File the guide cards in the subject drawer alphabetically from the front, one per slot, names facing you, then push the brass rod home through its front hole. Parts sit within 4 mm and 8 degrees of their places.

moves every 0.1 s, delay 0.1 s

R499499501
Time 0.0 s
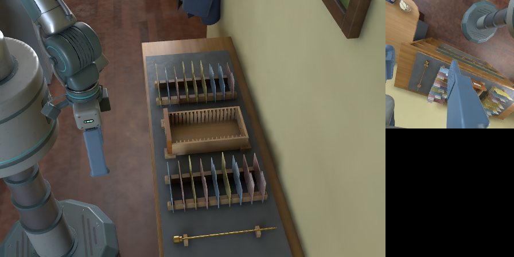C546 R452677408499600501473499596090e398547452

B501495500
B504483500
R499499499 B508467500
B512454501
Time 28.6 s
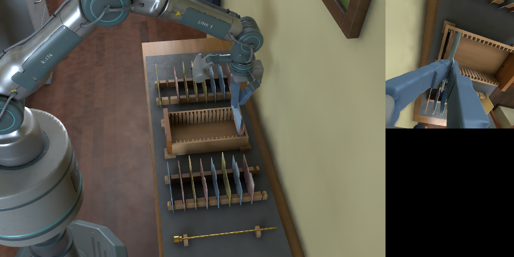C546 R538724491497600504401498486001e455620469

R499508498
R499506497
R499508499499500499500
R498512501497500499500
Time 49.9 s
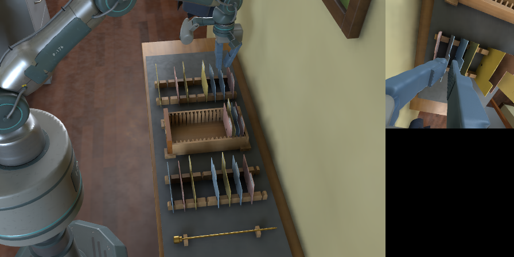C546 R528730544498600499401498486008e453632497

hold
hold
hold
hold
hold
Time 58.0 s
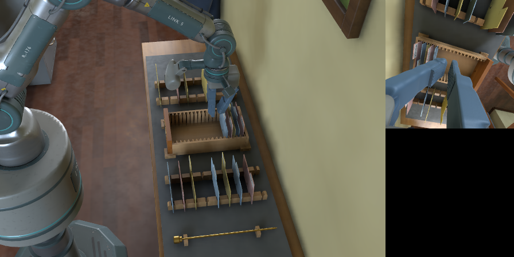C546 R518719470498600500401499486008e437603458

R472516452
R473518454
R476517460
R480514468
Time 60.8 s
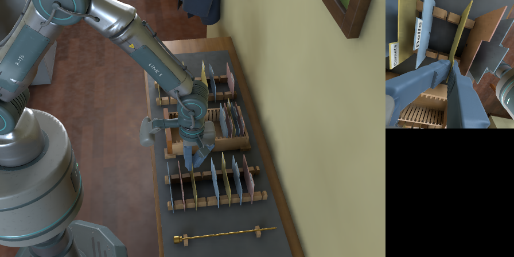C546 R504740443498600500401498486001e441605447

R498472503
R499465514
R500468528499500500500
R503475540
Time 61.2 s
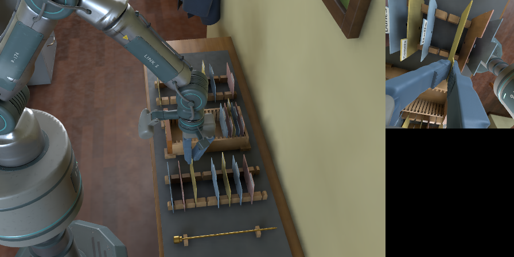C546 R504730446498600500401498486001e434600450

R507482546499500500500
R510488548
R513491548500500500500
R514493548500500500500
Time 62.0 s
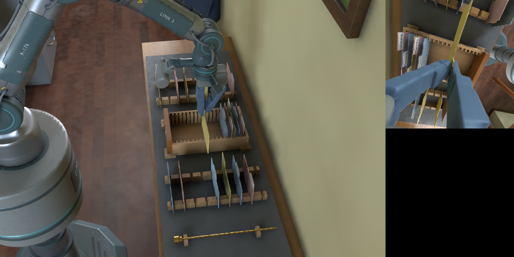C546 R514721485498600496401497486001e439605468

R522500537
R519502529499500499500
R514504520
R507506510
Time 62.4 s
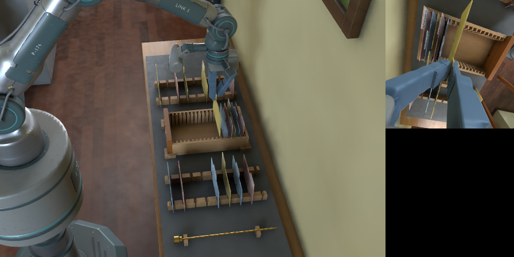C546 R524722500498600495401498486001e445612475

R501507503
hold
hold
hold
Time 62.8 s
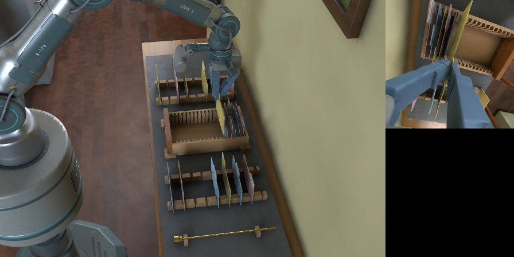C546 R524725501499600495401498486001e446613475

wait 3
R499499499
hold
hold
R500504499
R500508499
R499508500500499501500
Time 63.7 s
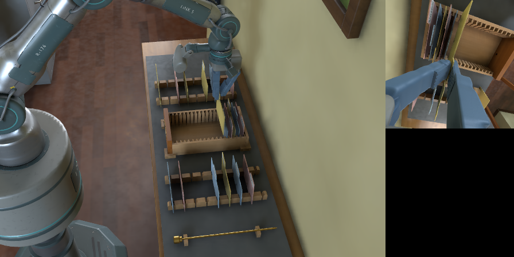C546 R524726500499600495401498486001e447614476

R498505501
R499507501501500500500
R499512499503500500500
R499517497503500500500
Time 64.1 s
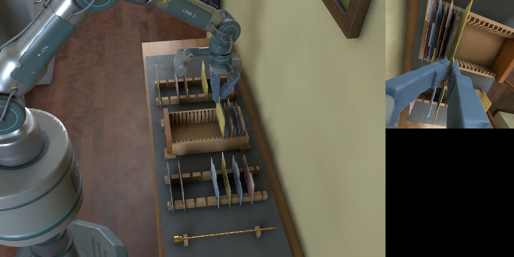C546 R524730501498600497401497485001e449615476

R499519496503500500500
R499517498
R499513499
R499506500
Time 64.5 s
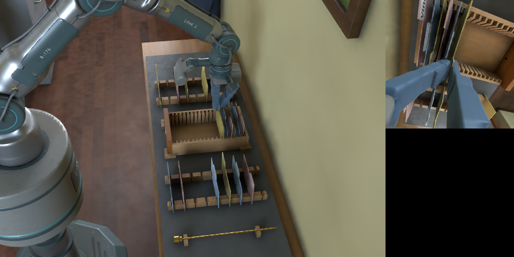C546 R524737500498600499401498485001e451618475

R499502500
hold
hold
R499499500500500500510
R499499500500500500503
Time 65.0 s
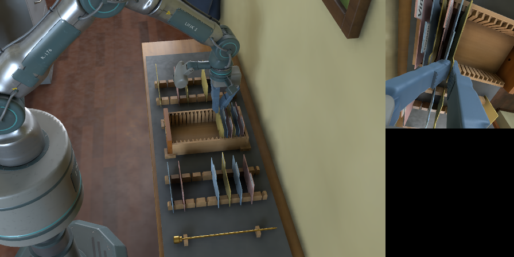C546 R524738500498600499401498485003e452618476

R499492500
R498479499
R492471504
R481472514
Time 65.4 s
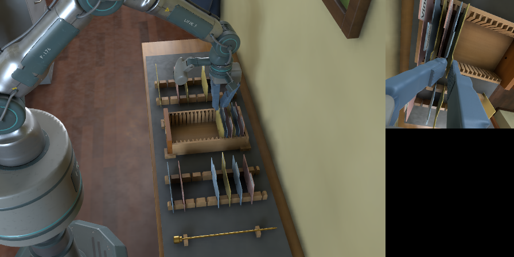C546 R524732500498600499401498485008e449615475

R470482524
R464490529
R461496531
R461499531
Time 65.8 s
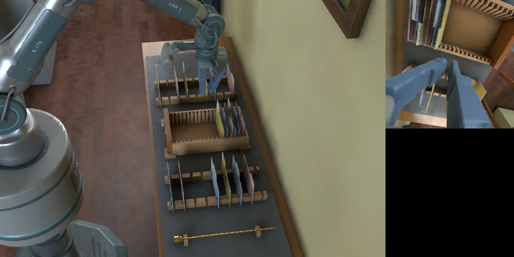C546 R508727513498600499401498485008e439608479

R462501530
R463502529
R467503526
R473504521
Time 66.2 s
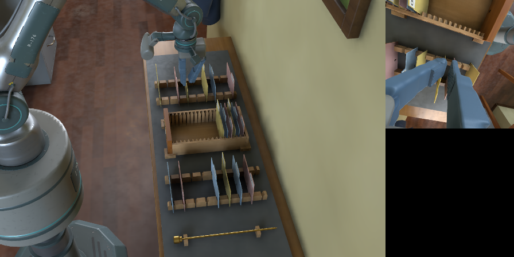C546 R495728523498600499401498485008e432605484

R481505513
R490504506
R496502502
hold
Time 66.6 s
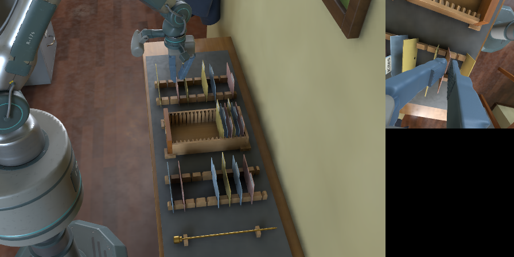C546 R490730527498600499401498485008e430605486

R499499499
hold
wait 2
R500509499
R500518499500501499500
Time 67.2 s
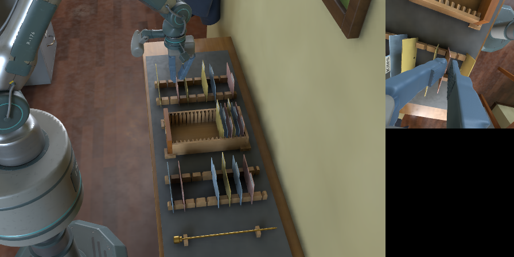C546 R490731527498600499401498485008e431605486

R501521499
R502515500
R503510499
R504505499
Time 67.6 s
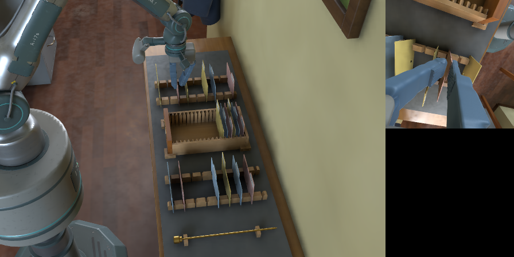C546 R491739527498600499401498486008e434609489

R502502499
hold
hold
R499498499501500500492
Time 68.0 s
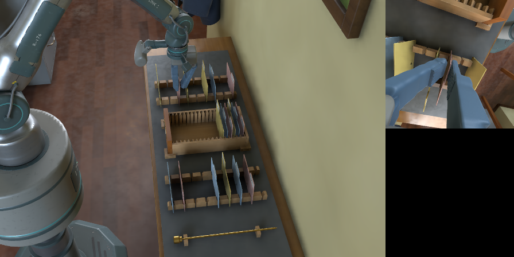C546 R492740527499600499401498486008e435609489

hold
R499498499500500500500
R499499499
hold
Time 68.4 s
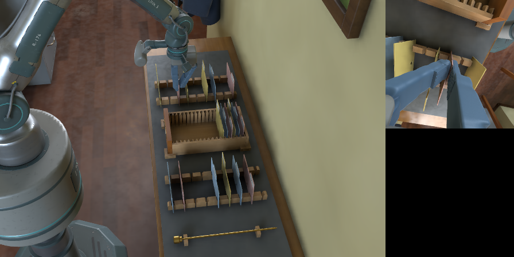C546 R492740528498600499401498486001e435609489

hold
hold
hold
R499485499
R500471498
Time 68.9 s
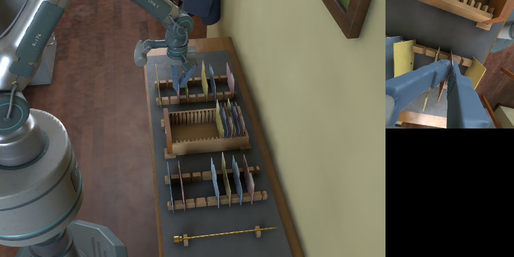C546 R492740527498600499401498486001e434609488

R501458492
R503456483501500500500
R508460471
R513469461501500501500
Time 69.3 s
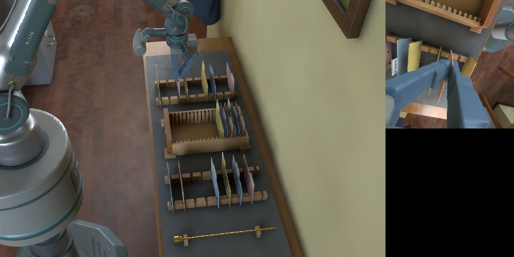C546 R493724523499600500401499486001e428601481

R518480455
R522488452
R526496452500500500500
R528500454
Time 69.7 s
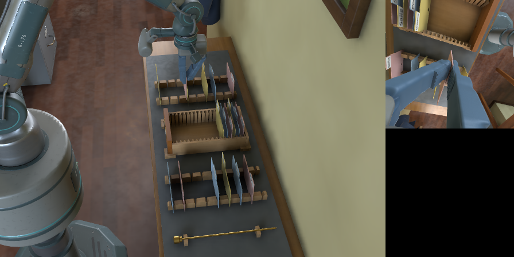C546 R501716505497600502401498486001e430600472

R530505456501500500500
R531507458
R531508461
R530508465500500499500
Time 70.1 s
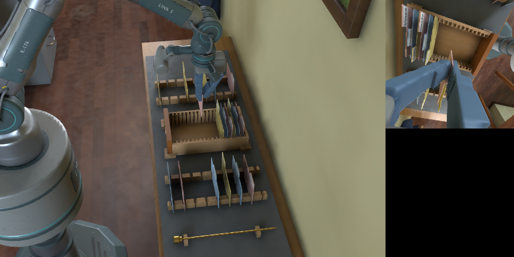C546 R516719486497600503401497486001e439604465

R525509473
R518509482
R509508491500500499500
R502507497
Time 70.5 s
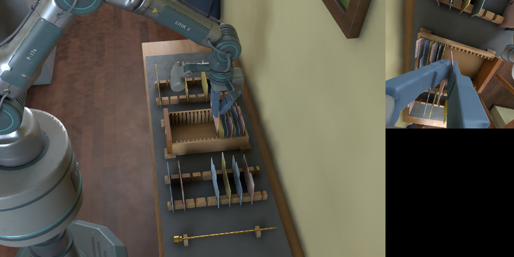C546 R525723478497600504401498486001e445609462

hold
hold
hold
hold
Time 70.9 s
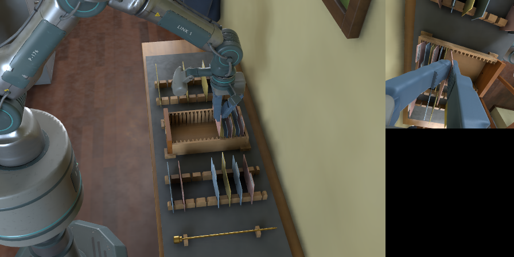C546 R524725478497600504401498486001e446609462

hold
R499499501
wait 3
R498503501
R498507501
R499507499
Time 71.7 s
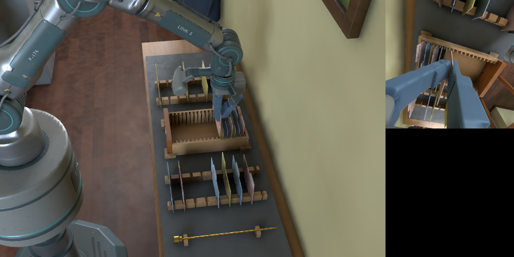C546 R524726478497600504401498486001e446610462

R500505497
R499507498499500500500
R498512501498500500500
R498517503497500499500
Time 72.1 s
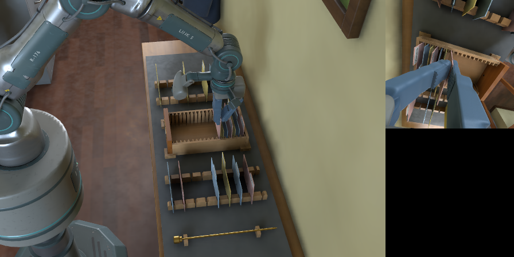C546 R524729477497600503401498486001e448612463

R499519503497500499500
R499517502
R499513501
R498507500
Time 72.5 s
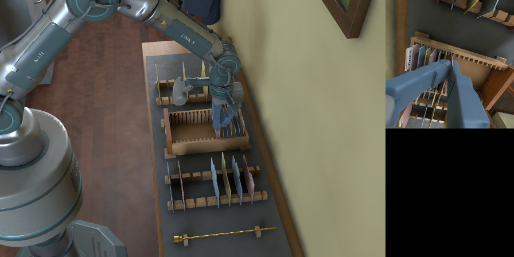C546 R524738478498600500401498486001e451615465

hold
hold
hold
R499499500500500500510
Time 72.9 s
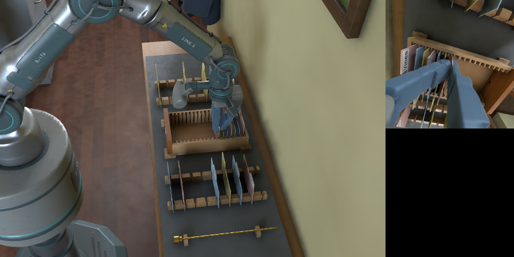C546 R524738478498600500401498486001e451615465

R499499500500500500503
R499496500
R499485500
R498472501
R497460507
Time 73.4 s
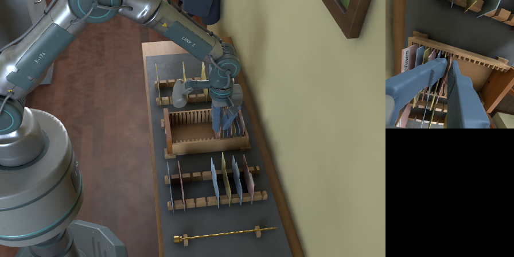C546 R524735478498600500401498486008e449612464

R497456517
R497462532
R496474545
R496488553
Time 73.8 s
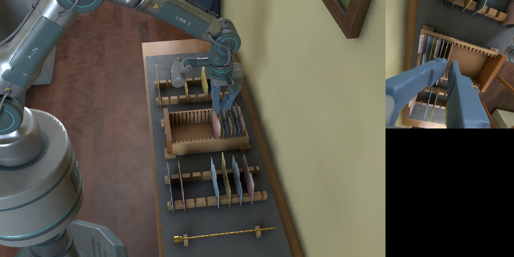C546 R523718490498600500401498486008e443608468

R497497555
R497505555500500500500
R497509555
R497512554
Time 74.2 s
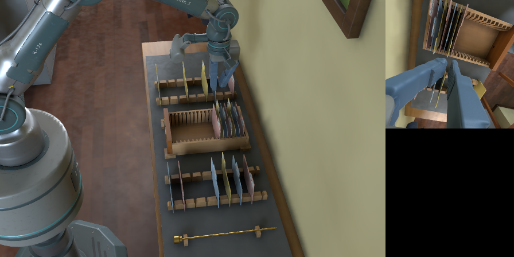C546 R522719510498600499401498486008e444613479

R497514553
R497516551
R497516548
R497514540
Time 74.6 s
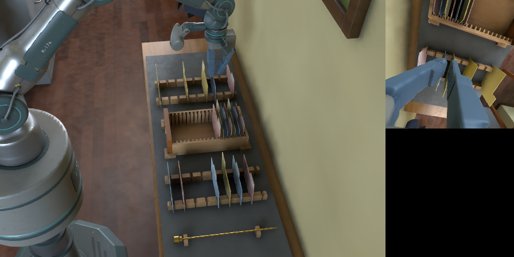C546 R521726532498600499401498486008e447621491

R497511530
R498506517
R499503508
hold
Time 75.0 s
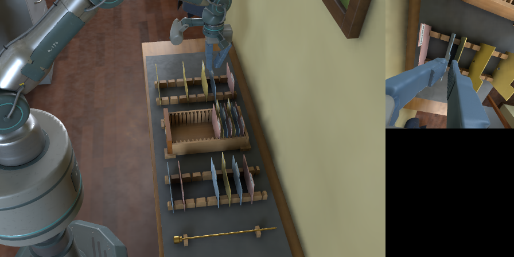C546 R520730543498600499401498486008e448625496

R499500499
R499499499500500500500
hold
R499499499
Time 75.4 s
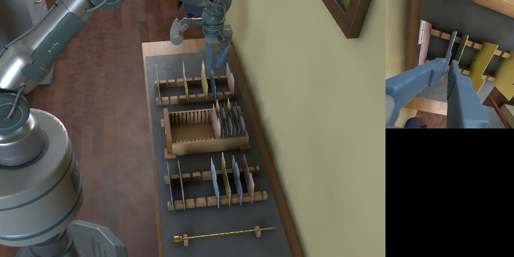C546 R520731544498600499401498486008e448626497

hold
hold
R500498497
hold
hold
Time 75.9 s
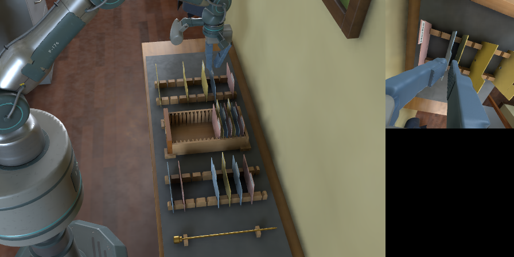C546 R520731543498600499401498486008e448626496

hold
R498509498
R499518499
R500521499
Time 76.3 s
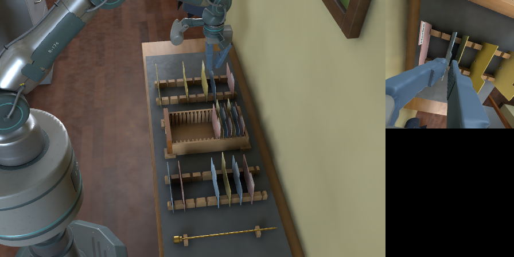C546 R520733543498600499401498486008e449627497

R503515500
R503510499
R503505499
R502501499
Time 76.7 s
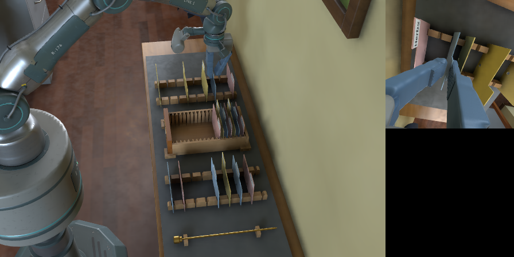C546 R521740543498600499401498486008e451630498

hold
hold
R499499499500500500492
hold
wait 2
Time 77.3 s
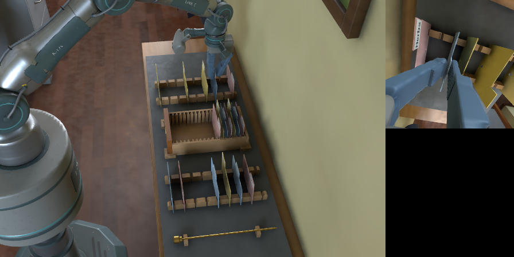C546 R522740544498600499401498486008e452631498

hold
hold
hold
hold
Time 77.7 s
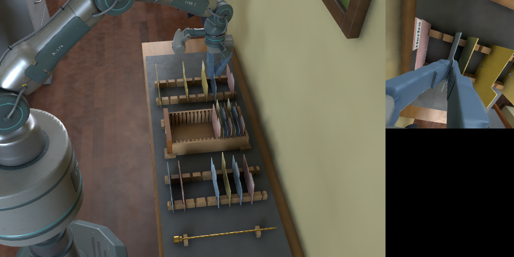C546 R522740544498600499401498486001e452631498

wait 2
R499485498
R499470498
R498457496501500500500
R497454493
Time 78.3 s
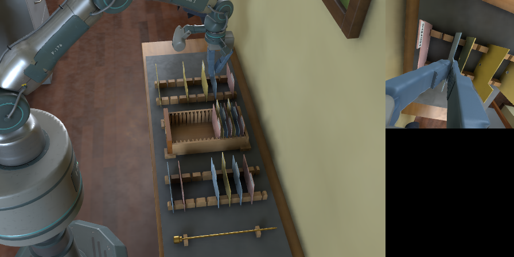C546 R522730543498600499401498486001e449626496

R497453485501500500500
R496455476
R494462465
R493471458
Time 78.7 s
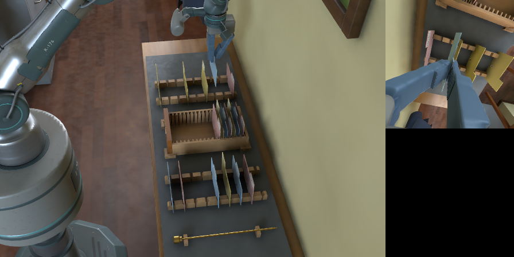C546 R521714537498600501401498486001e443616489

R495481453501500501500
R496489450
R496497448
R497502449500500500500
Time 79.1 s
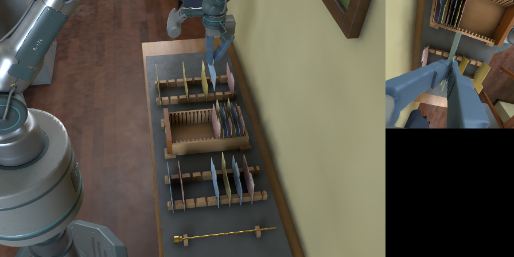C546 R519708517497600502401498486001e439608478

R498508450
R499513451500500500500
R500519456
R501524464500500500500
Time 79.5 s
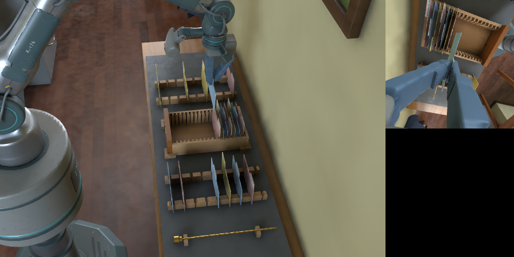C546 R519712497497600503401498486001e439605469

R501525477
R500522488500500500500
R499515495
R499510499
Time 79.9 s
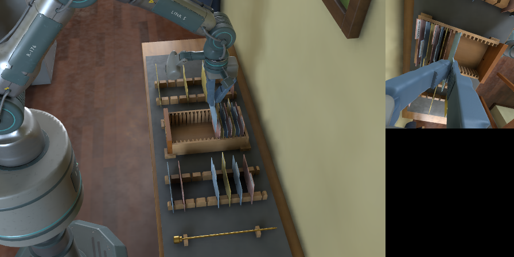C546 R520723488497600503401498486001e443608467

hold
hold
hold
hold
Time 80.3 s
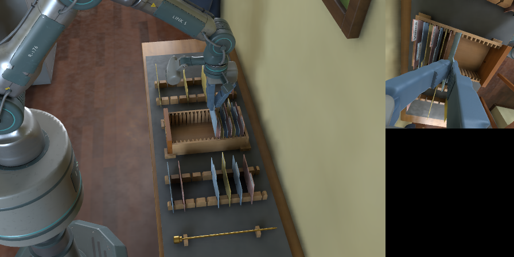C546 R520724489497600503401498486001e443608467

hold
hold
R499499500
R499499501
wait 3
R498503500
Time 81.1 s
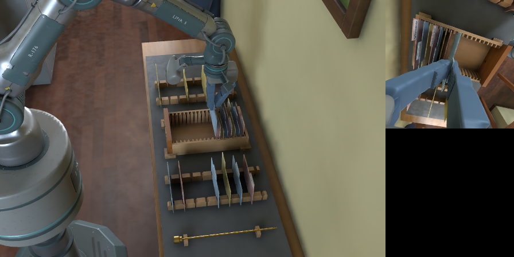C546 R520724489497600503401498486001e443608467

R498507500
R499508498
R499506497
R499509498499500499500
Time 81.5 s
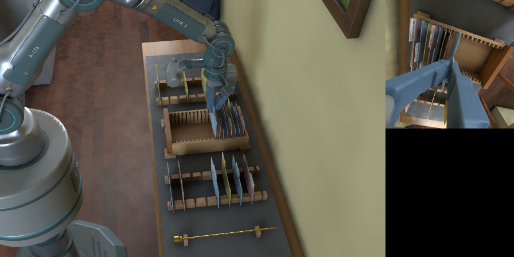C546 R520727488497600503401498486001e444609467

R499513501498500499500
R499518503497500500500
R499520503497500500500
R499518501
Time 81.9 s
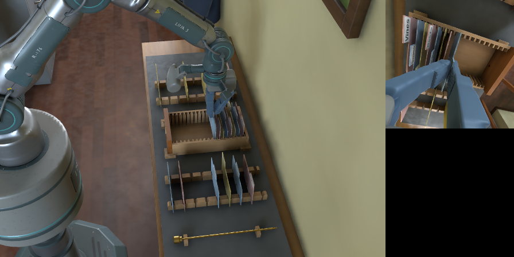C546 R520735489497600500401497486001e447612470

R498513500
R499506500
hold
R499499500
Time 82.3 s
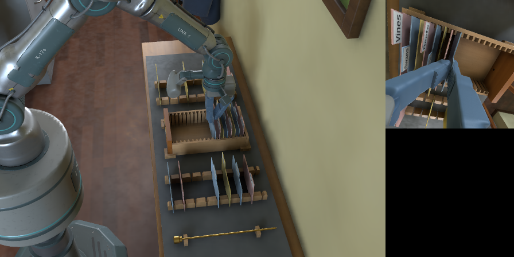C546 R520738489498600499401498486001e449614470

hold
R499499500500500500510
R499499500500500500503
R499497500
R499485499
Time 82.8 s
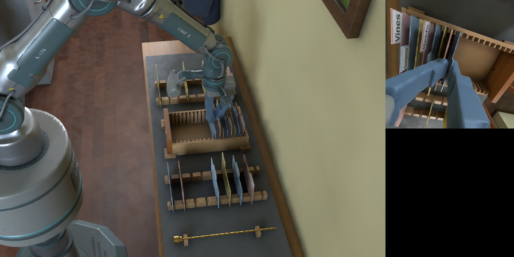C546 R518738489497600499401497486010e449613470

R502475502
R491472513
R482476528
R477485539
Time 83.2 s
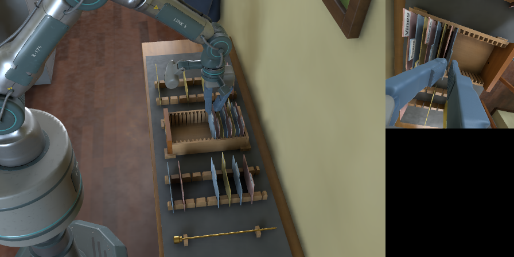C546 R516729494498600499401498486008e443609471

R476493543
R477497545
R479498546501500500500
R480500546
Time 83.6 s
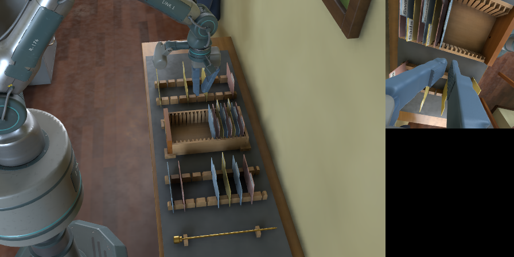C546 R506727515498600499401498486008e438607479

R481501546
R482501546
R483501547
R485502546
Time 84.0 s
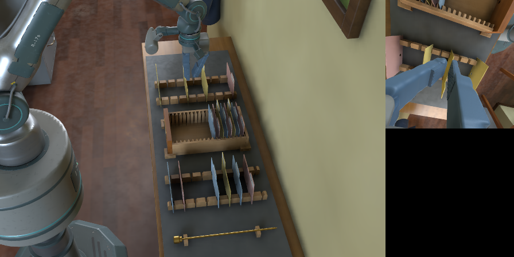C546 R500728532498600499401498486008e435609489

R487503544
R490503536
R492503527
R496502516
